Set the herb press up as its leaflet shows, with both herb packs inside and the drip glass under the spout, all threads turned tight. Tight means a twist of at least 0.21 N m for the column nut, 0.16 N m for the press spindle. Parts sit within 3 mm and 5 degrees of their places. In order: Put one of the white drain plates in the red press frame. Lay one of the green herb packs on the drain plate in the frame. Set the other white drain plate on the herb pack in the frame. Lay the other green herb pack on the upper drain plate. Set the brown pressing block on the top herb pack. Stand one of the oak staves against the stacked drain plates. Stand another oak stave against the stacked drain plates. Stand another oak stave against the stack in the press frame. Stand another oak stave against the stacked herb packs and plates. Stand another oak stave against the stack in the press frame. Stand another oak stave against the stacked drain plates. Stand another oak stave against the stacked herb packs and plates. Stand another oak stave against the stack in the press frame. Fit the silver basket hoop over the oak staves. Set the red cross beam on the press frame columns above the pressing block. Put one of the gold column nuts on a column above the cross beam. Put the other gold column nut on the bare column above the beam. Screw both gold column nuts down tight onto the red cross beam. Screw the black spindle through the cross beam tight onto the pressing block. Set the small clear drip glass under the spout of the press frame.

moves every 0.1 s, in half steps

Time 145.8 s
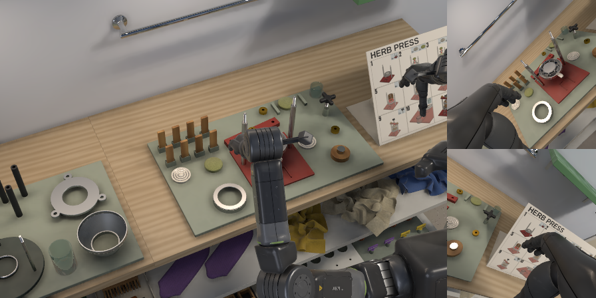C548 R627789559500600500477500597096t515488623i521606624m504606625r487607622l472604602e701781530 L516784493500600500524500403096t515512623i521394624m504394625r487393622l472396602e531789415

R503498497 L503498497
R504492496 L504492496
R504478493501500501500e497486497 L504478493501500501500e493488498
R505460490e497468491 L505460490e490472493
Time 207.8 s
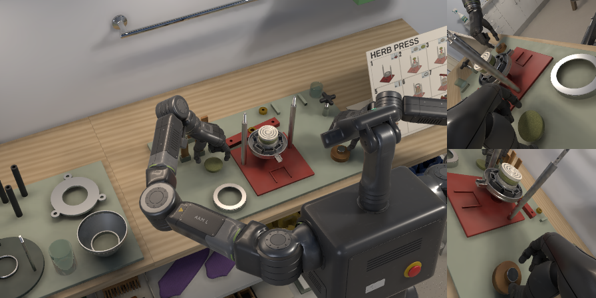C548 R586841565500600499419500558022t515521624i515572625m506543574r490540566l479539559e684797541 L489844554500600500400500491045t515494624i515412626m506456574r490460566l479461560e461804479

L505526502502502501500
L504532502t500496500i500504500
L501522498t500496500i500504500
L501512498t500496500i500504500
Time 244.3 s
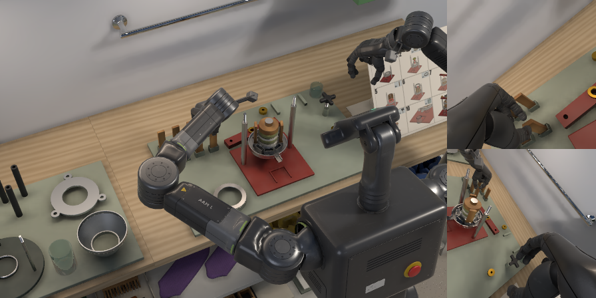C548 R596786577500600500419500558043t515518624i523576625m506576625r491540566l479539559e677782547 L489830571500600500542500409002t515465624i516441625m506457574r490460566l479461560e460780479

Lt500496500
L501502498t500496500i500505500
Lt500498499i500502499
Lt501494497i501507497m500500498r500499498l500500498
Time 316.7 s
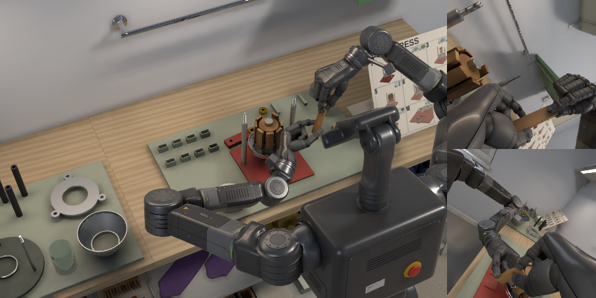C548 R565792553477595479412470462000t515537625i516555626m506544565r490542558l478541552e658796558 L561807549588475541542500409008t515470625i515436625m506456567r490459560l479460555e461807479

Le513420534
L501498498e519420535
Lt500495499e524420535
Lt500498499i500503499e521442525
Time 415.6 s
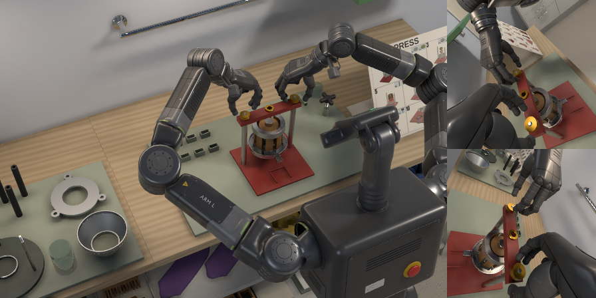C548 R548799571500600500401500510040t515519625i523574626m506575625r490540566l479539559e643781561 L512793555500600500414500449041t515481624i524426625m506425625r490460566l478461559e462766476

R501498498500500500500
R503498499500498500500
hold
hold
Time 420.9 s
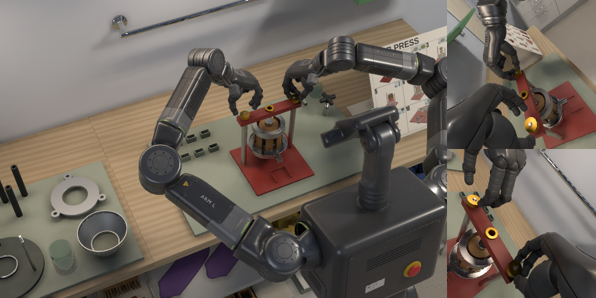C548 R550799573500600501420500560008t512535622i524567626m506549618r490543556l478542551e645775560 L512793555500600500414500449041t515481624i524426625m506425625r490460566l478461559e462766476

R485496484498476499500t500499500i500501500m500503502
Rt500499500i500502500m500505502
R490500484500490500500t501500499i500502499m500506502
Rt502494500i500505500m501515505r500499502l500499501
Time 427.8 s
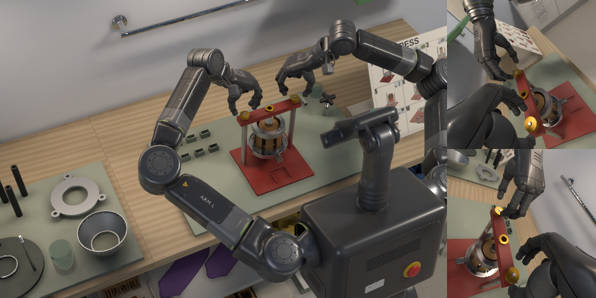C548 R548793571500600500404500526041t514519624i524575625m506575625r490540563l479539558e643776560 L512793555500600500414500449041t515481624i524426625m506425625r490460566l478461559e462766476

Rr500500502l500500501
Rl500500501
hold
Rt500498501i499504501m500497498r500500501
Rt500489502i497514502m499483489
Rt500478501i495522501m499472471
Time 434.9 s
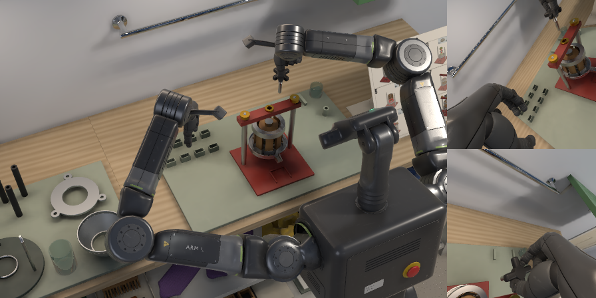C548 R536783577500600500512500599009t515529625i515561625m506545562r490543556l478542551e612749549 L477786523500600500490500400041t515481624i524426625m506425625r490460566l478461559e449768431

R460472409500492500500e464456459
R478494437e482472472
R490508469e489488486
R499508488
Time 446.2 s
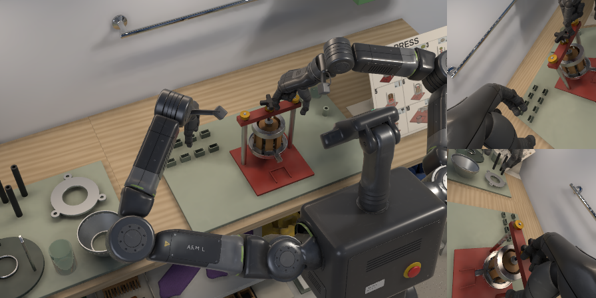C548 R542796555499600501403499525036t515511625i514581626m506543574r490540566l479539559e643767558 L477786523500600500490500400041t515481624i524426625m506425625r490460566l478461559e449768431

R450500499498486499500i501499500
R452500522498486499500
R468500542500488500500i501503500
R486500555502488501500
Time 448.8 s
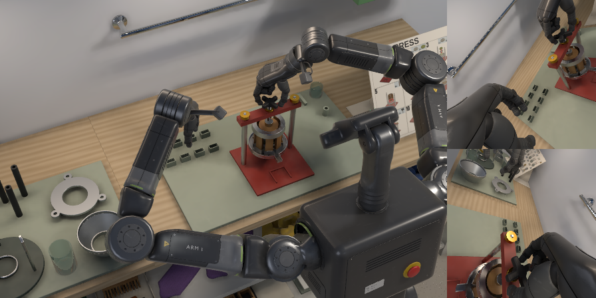C548 R530796563500600500401500511026t516518625i515574625m506543574r490540566l479539559e629769560 L477786523500600500490500400041t515481624i524426625m506425625r490460566l478461559e449768431

Rt500504500i500495500
Rt499505500i499495500
Rt499505500i499495500
Rt500505500i500495500
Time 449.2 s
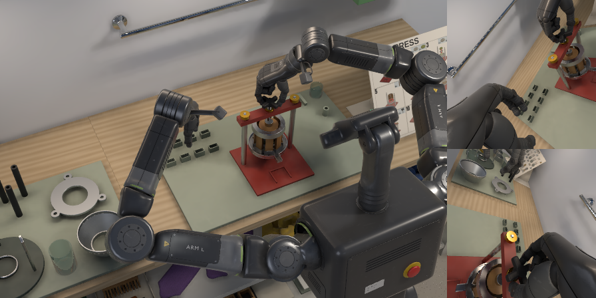C548 R530796563500600500401500511017t515524625i515567626m506543574r490540566l479539559e629769560 L477786523500600500490500400041t515481624i524426625m506425625r490460566l478461559e449768431

Rt500506500i500494500
Rt500506500i501494500
R503498499500502500500t500501499i500498499
Rt502517495i503482494m500500498r500500499l500500499
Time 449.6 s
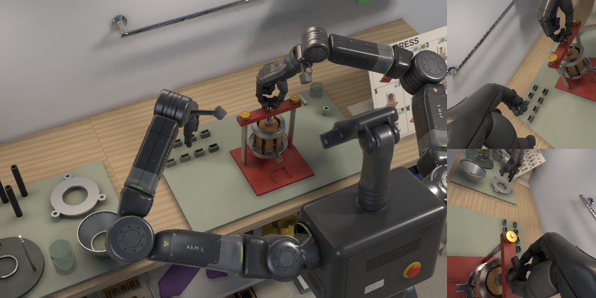C548 R530796563500600500401500512012t514527625i515565626m506543574r490540566l479539559e629769560 L477786523500600500490500400041t515481624i524426625m506425625r490460566l478461559e449768431

R503498499500504500500t504533487i506467485m500500497r500500497l500500497
R503498497499516502500t507542478i509458475m500500497
R505496498501530503500t507540479m500500497r500500497l501501497
R505496498502538501500t508540479i509459475m500500497r500500497l501501498
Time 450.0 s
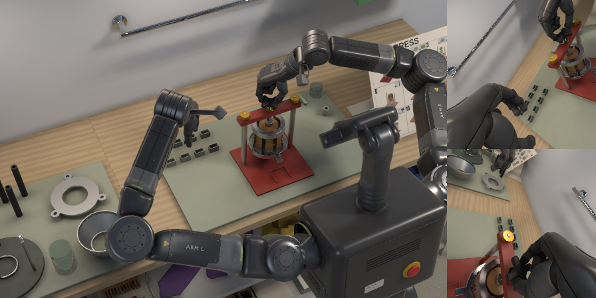C548 R530796563500600500402500521006t513532623i516562625m507544571r490540563l479539556e630767559 L477786523500600500490500400041t515481624i524426625m506425625r490460566l478461559e449768431

R503496497500540500500m500500497l501501498
R503496499500542500500m500500497r500500497l500500498
R503496499500542500500e492472490
R503496497500542500500m500500497r500501497l500500498
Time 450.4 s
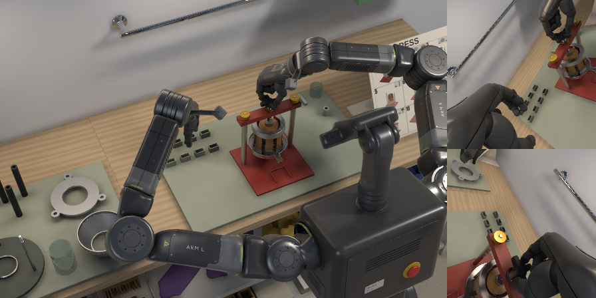C548 R530796563500600500413500550005t514533623i515563625m507544567r490540559l479540554e630763558 L477786523500600500490500400041t515481624i524426625m506425625r490460566l478461559e449768431

R503496497500542500500
R503496499500542500500m500500497l500501498
R503496499500540500500r500501498
R503496497500536500500e477474487
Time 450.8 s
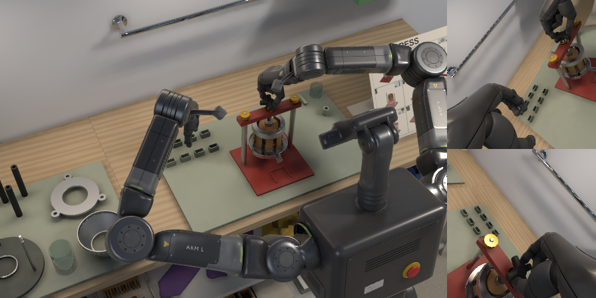C548 R530796563499600500428500570006t514533623i515563625m507544564r490541557l479541552e627758556 L477786523500600500490500400041t515481624i524426625m506425625r490460566l478461559e449769431

R503496497500530500500m500501498r499501499l500501499
R503496497501526498500
R503496499500526500500
R503496499500526500500
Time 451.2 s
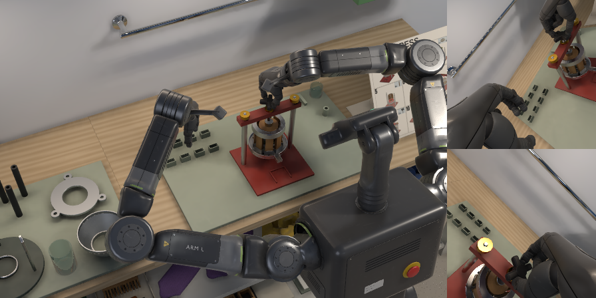C548 R530796563499600500445500583006t514533623i515563625m507545562r490542556l478542551e623755554 L477786523500600500490500400041t515481624i524426625m506425625r490460566l478461559e449768431

R503496497500526500500
R503496497500526500500
R503496499500526500500
R503496499500526500500
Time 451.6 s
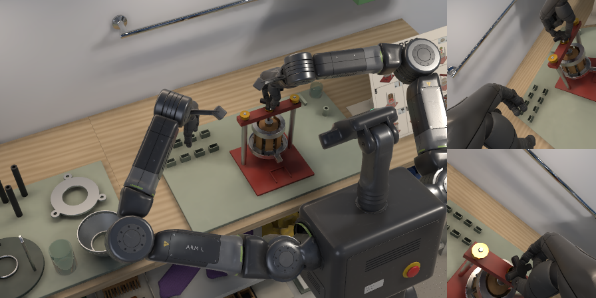C548 R530796563499600500458500591006t514533623i515563625m507545562r490542556l478542551e620753553 L477786523500600500490500400041t515481624i524426625m506425625r490460566l478461559e449768431

R505496498500526500500
R505496498500526500500e477484487
R503496499500526500500t508538480r500501500
R503496497500526500500
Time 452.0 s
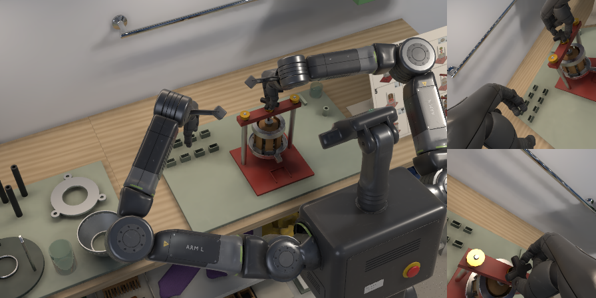C548 R530796563499600500477499597006t514533623i516563625m507545562r490542556l478542551e616750551 L477786523500600500490500400041t515481624i524426625m506425625r490460566l478461559e449768431

R505496498500526500500
R504496500498526499500
R505496498498526499500
R505496498500526500500
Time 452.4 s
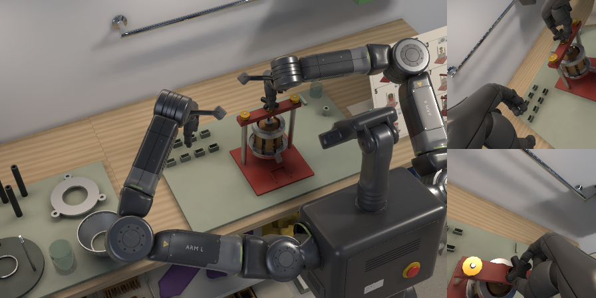C548 R530796563499600500494500600006t513533623i516563625m507545562r490543556l478542551e612749549 L477786523500600500490500400041t515481624i524426625m506425625r490460566l478461559e449768431

R505496498500524500500
R505496498500520500500t511538480
R505496498500514500500
R505496498500512500500
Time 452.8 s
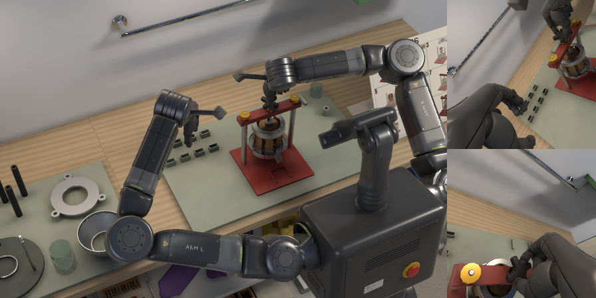C548 R530796563499600500505500600006t513533623i516563625m507545562r490543556l478542551e609749548 L477786523500600500490500400041t515481624i524426625m506425625r490460566l478461559e449768431

R505496498500510500500
R505496498501510498500
R505496498499510497500
R505496498498510499500
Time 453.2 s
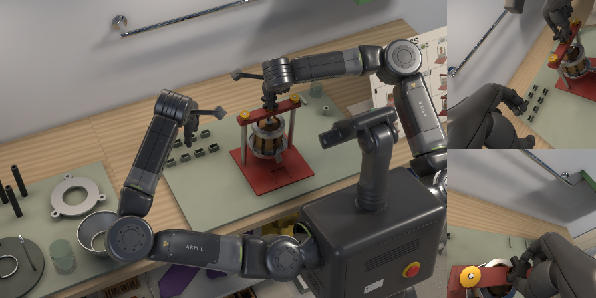C548 R530796563500600501510499599006t513533623i516563625m507545562r490543556l478542551e607748547 L477786523500600500490500400041t515481624i524426625m506425625r490460566l478461559e449768431

R505496498500510500500
R503498497500498500500t513539479
hold
hold
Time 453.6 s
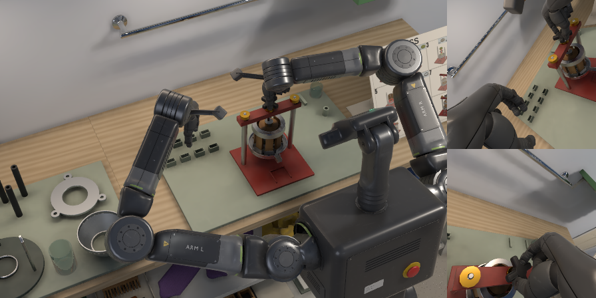C548 R530796563500600501511499599006t513533623i516563625m507545562r490543556l478542551e607749547 L477786523500600500490500400041t515481624i524426625m506425625r490460566l478461559e449768431

R503498499500500500500
hold
R503496499500500500500t508523491i504475489
R504496500500498500500t501502499i500497499
R504496500498496499500t500499500i501501500
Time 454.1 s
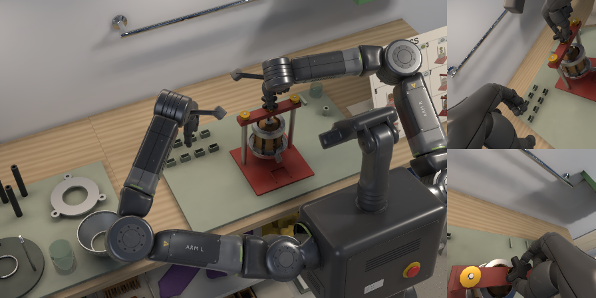C548 R530796563500600501509499600008t512531623i515563625m507545562r490543556l478542551e607749547 L477786523500600500490500400041t515481624i524426625m506425625r490460566l478461559e449768431

R504496500498494499500t501499500i501502500
Rt501499500i501502500
R503498499500496500500t500499500i500502500
R503498499t501492500i500508500m500499504r500498502l500499501
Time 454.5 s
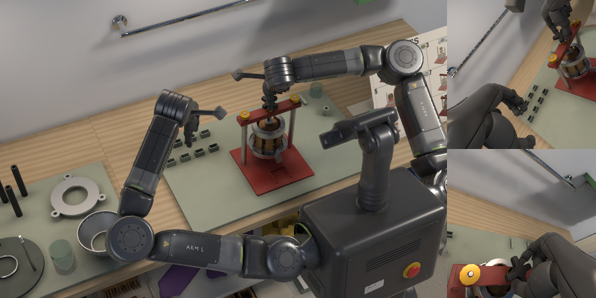C548 R530796563501600500506500600012t513529624i516566625m507545562r490543556l478542551e607749548 L477786523500600500490500400041t515481624i524426625m506425625r490460566l478461559e449768431

Rt501485500i499514500m500498507r500499504l501498505
R503484499t501482500i499516500m500499509l500499504
R503458499t501489500i499509500r500499506l500499503
R510440511501498503500m499501505l501498503
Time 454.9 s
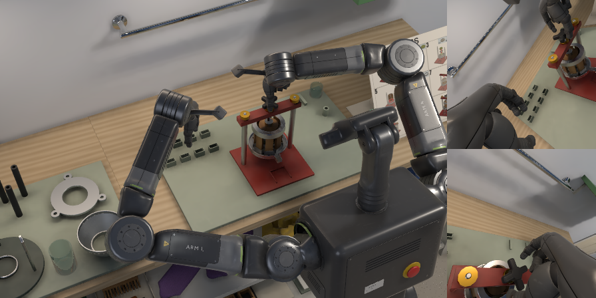C548 R530791563500600500506500600036t514512624i515582625m507543572r490541562l478540555e608748547 L477786523500600500490500400041t515481624i524426625m506425625r490460566l478461559e449768431

R526446534t501499501r500499505l501498503
R549474566500500500500r500500502e545500512
R566510596m500500501r500500502l500500502e561518526
R577540612501496498500e568532533
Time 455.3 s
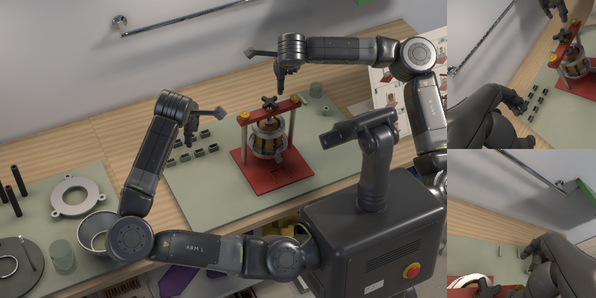C548 R537787574500600500505500600037t515511625i515582625m506544574r490540565l479538558e615748549 L477786523500600500490500400041t515481624i524426625m506425625r490460566l478461559e449768432

R578556614503488493500l500501501e570542534
R574566608507476485500e563546531
R570570607510464478500e560550527
R569574604512454473500e554546522
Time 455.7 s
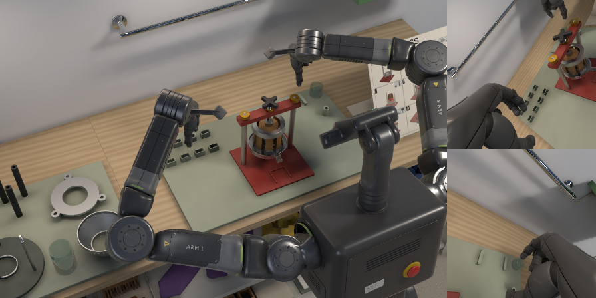C548 R552800597509600504491497600037t515511625i515582625m506544574r490540566l478539559e628756555 L477786523500600500490500400041t515481624i524426625m506425625r490460566l478461559e449768431

R569580604513446466500e551548519
R568584601514442465500e547550517
R565590598516442465500e543552517
R562594590515446467500e539550511
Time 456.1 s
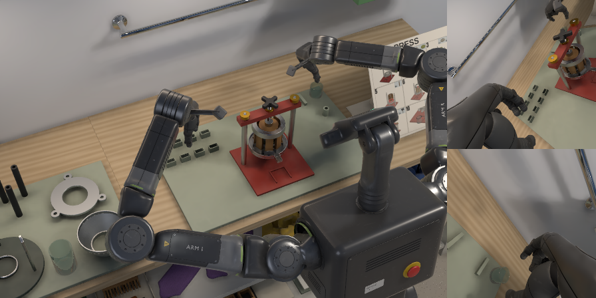C548 R565816617527594519454496589037t515511625i515582625m506544574r490540566l478539559e638766558 L477786523500600500490500400041t515481624i524426625m506425625r490460566l478461559e449768431

R557602579513452471500
R542598561511460476500
R525586536507472485500
R510556516505484494500
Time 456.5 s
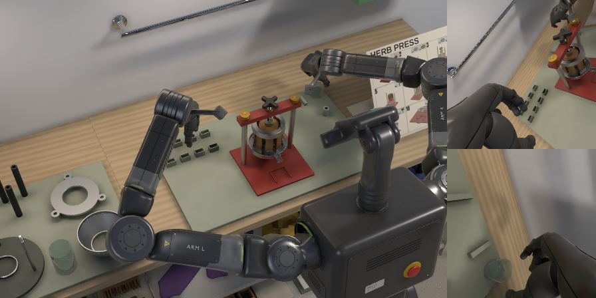C548 R574835631536587533432500573037t515511625i515582625m506544574r490540566l478539559e642776560 L477786523500600500490500400041t515481624i524426625m506425625r490460566l478461559e449768431

R504526502
hold
R501498498500500500500
hold
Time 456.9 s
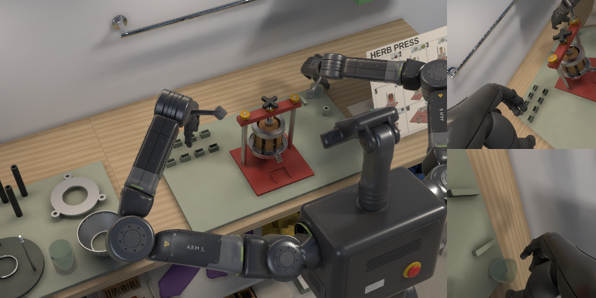C548 R574838631535587535430500571037t515511625i515582625m506544574r490540566l478539559e642778561 L477786523500600500490500400041t515481624i524426625m506425625r490460566l478461559e449768431

hold
hold
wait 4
R498514499t500504500i500495500
R498532499
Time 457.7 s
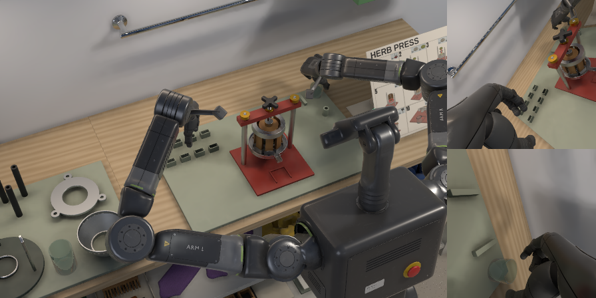C548 R574838631535587535430500571037t515511625i515582625m506544574r490540566l478539559e642778561 L477786523500600500490500400041t515481624i524426625m506425625r490460566l478461559e449768431

R500538500t500504500i500495500e489514504
R502528501t500504500i500495500
R501512498t500504500i500495500
R502504496t500504500i500495500
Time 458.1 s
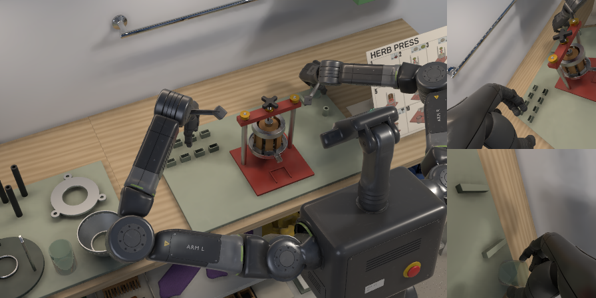C548 R574845632536587535430500571027t515517625i515574625m506544574r490540566l478539559e641780561 L477786523500600500490500400041t515481624i524426625m506425625r490460566l478461559e449768431

Rt500505500i500495500
Rt500501500i500498500
Rt500505499i501494499m500500499r500500499l501500499
Rt500507498i501492498m500500497r500500497l501500497
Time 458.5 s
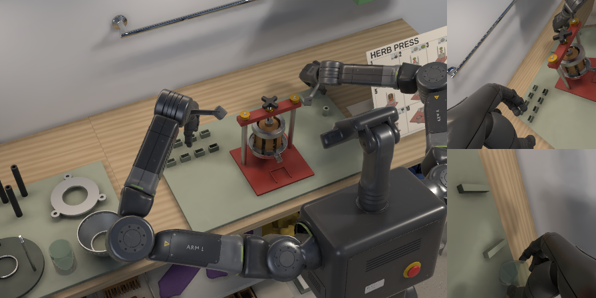C548 R574845631535587535430500571025t515518625i515573626m506544574r490540566l479539559e641780561 L477786523500600500490500400041t515481624i524426625m506425625r490460566l478461559e449768431

Rt500509498i501491498
R503498499m500500497r500500497l501500497
Rm500500497r500500497l500500498
Rm500500497l500500498
